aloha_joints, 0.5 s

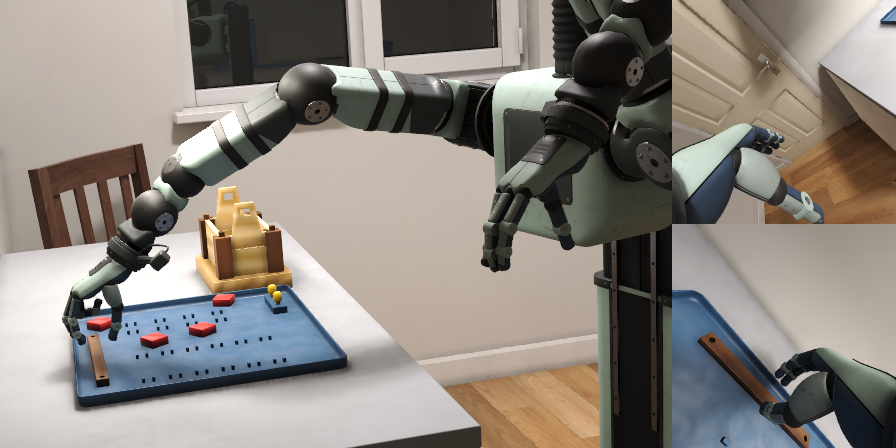R joints 108 1 -33 63 -21 -5 25, 681 -362 48, 4 -1 -100, 96 -27 5, 32, tips 13 17 105, 20 62 105, 5 61 106, -8 34 55. L joints 156 -13 -59 121 -56 -12 -14, 437 353 266, 0 0 -100, -100 0 0, 81, tips 13 10 103, 18 -89 104, 3 -89 105, -11 -90 102. Torso joints 684. Base. Camera 1144 1218 554, -48 -85 -22, -86 50 -7
[2.716, -0.228, -1.030, 2.109, -0.977, -0.217, -0.240, 1.00, 0.013, 0.010, 0.103, 0.018, -0.089, 0.104, 0.003, -0.089, 0.105, -0.011, -0.090, 0.102, 1.879, 0.016, -0.575, 1.093, -0.371, -0.079, 0.443, 0.40, 0.013, 0.017, 0.105, 0.020, 0.062, 0.105, 0.005, 0.061, 0.106, -0.008, 0.034, 0.055, 0.684, 0.000, 0.000, 0.000]

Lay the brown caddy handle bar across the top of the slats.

[2.716, -0.228, -1.030, 2.109, -0.977, -0.217, -0.241, 1.00, 0.013, 0.010, 0.103, 0.018, -0.089, 0.104, 0.003, -0.089, 0.105, -0.011, -0.090, 0.102, 1.804, 0.031, -0.560, 1.027, -0.352, -0.073, 0.438, 0.35, 0.013, 0.019, 0.105, 0.020, 0.060, 0.105, 0.005, 0.059, 0.106, -0.008, 0.034, 0.056, 0.684, 0.000, 0.000, 0.000]
